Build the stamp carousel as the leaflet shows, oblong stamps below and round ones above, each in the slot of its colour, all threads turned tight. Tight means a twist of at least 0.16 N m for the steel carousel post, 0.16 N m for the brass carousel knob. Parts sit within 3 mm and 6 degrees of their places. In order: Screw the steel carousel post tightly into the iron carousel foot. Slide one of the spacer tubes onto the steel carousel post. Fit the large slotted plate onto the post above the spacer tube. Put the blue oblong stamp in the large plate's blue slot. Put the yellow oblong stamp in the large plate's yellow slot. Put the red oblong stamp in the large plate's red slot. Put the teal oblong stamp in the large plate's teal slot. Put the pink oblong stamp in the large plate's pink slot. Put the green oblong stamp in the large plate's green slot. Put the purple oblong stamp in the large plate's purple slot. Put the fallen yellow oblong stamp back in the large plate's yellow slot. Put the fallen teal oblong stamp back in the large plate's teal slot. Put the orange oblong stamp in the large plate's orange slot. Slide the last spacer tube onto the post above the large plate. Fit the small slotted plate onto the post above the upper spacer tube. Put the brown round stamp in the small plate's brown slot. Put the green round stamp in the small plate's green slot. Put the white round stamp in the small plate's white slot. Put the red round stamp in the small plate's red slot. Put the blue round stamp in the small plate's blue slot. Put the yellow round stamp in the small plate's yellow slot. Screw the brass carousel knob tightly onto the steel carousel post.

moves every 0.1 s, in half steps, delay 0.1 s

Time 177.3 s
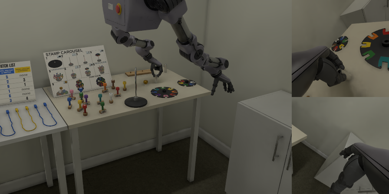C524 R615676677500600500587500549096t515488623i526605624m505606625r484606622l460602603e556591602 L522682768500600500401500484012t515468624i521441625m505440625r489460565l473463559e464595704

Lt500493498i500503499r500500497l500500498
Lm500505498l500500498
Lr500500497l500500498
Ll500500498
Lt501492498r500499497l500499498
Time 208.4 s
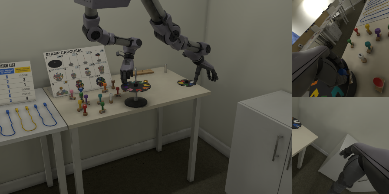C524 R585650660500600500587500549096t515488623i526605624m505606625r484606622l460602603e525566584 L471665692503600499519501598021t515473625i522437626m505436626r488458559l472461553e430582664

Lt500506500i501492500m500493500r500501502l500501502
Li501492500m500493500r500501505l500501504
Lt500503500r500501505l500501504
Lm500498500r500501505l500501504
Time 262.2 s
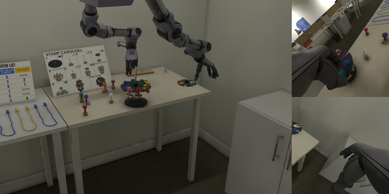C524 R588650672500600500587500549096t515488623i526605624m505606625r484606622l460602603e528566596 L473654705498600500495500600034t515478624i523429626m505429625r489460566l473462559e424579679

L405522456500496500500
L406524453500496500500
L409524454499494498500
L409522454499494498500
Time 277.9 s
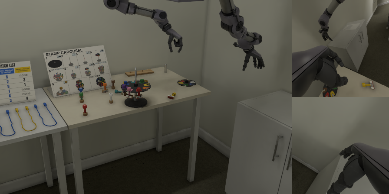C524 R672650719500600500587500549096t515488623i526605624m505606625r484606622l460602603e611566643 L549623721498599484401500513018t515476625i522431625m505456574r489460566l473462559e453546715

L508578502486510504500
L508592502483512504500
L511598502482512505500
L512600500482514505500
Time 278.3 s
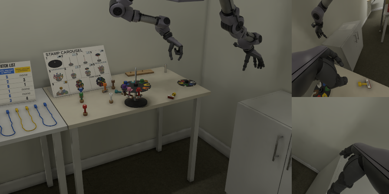C524 R672650719500600500587500549096t515488623i526605624m505606625r484606622l460602603e612566643 L550639721494597475402499520018t515476625i522431625m505456574r489460566l473462559e462559711

L512602500482514505500
L511602502483514506500
L509602504483512506500
L510596501483512506500
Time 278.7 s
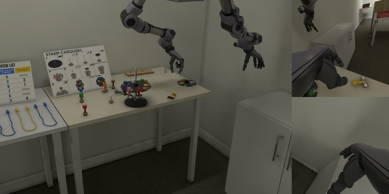C524 R672650719500600500587500549096t515488623i526605624m505606625r484606622l460602603e612566643 L552661720488592463404499529018t515476625i522431625m505456574r489460566l473462559e480574708

L507580500486510504500
L506560501490508504500
L500532500495504503500
L499510498
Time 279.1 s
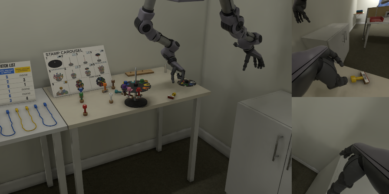C524 R672650719500600500587500549096t515488623i526605624m505606625r484606622l460602603e612566643 L554677720482587454407501536018t515476625i522431625m505456574r489460566l473462559e500582712

hold
hold
hold
hold
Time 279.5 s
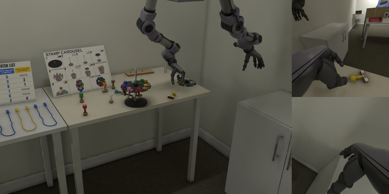C524 R672650719500600500587500549096t515488623i526605624m505606625r484606622l460602603e612566643 L554679720482586453407500537018t515476625i522431625m505456574r489460566l473462559e502582712

L498500501
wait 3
L495518492
L491538482
L489550476
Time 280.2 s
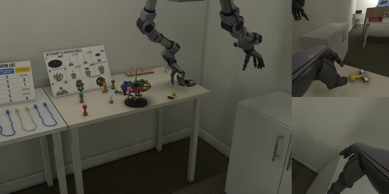C524 R672650719500600500587500549096t515488623i526605624m505606625r484606622l460602603e612566643 L553680719481587453407500537018t515476625i522431625m505456574r489460566l473462559e502582712

L490550478
L491540482
L493530485
L495522489
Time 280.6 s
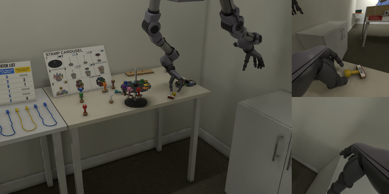C524 R672650719500600500587500549096t515488623i526605624m505606625r484606622l460602603e612566643 L551690715482586453407500537018t515476625i522431625m505456574r489460566l473462559e511584712

L495520489
hold
L499504498
hold
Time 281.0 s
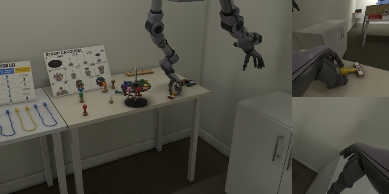C524 R672650719500600500587500549096t515488623i526605624m505606625r484606622l460602603e612566643 L550694712482586453407500537018t515476625i522431625m505456574r489460566l473462559e515585713

hold
Lt500497500
Lt500494500i500503501
Lt500494500
Lt500495500i500504500
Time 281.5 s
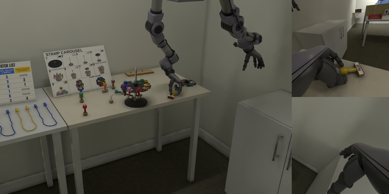C524 R672650719500600500587500549096t515488623i526605624m505606625r484606622l460602603e612566643 L550694713481587453407500537014t515473625i522432626m505456574r489460566l473462559e515585713

Lt500495500i500506500
Li500507500
Lt500497499i500504499
Lt501493498i500508497m500500497r500500498l500500498
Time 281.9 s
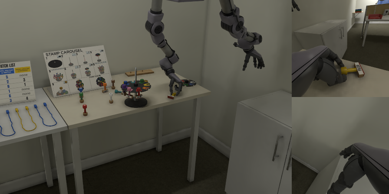C524 R672650719500600500587500549096t515488623i526605624m505606625r484606622l460602603e612566643 L550694713482586453407500537009t515470625i522435627m505456574r489460566l473462559e515585712

Lt501492497r500500497
Lt501490498i499509498m500500497l500500497
L500500500m500500497r500500497
Li499509498m500500497r500500497l500500498
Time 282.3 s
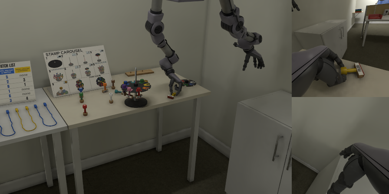C524 R672650719500600500587500549096t515488623i526605624m505606625r484606622l460602603e612566643 L550694713481586453407500537008t514469624i522436626m505456571r489460563l473462557e515585713

Lm500500497l500500498
L500498500m500500497r500500497l500500498
L500482500
L499466503502498499500t502492498m500500497r500499498l500499498
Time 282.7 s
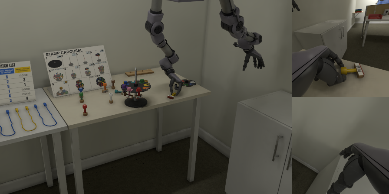C524 R672650719500600500587500549096t515488623i526605624m505606625r484606622l460602603e612566643 L550693713481586453407500537008t514469625i522435626m505456567r489460560l473462555e515585712

L496460517506494501500
L498456534508486502500
L502452558514476500500m500499499r500499499l500499499
L500448574517470501500
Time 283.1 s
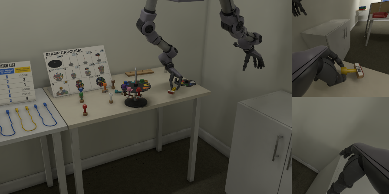C524 R672650719500600500587500549096t515488623i526605624m505606625r484606622l460602603e612566643 L550686716483588456405498532008t514469625i522435626m505456565r488459558l473462553e502583709

L500444581519468500500
L502444582521466499500
L501448580520466501500
L502446582520466501500
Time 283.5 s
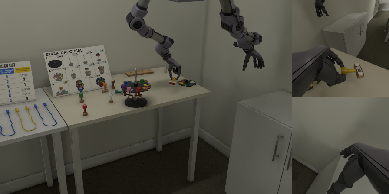C524 R672650719500600500587500549096t515488623i526605624m505606625r484606622l460602603e612566643 L551673735493594467400494506009t514469625i522435626m505455564r488458558l472461552e486576712

L502446582522468500500
L500448581522468500500
L501448583522466500500
L502448582522466500500
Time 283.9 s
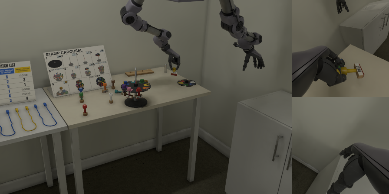C524 R672650719500600500587500549096t515488623i526605624m505606625r484606622l460602603e612566643 L551663751498598479401494484009t514469625i522436626m505455564r488458558l472461552e476569717

L502448582521466503500
L501450580521468503500
L503458567519474500500
L501470549514480500500
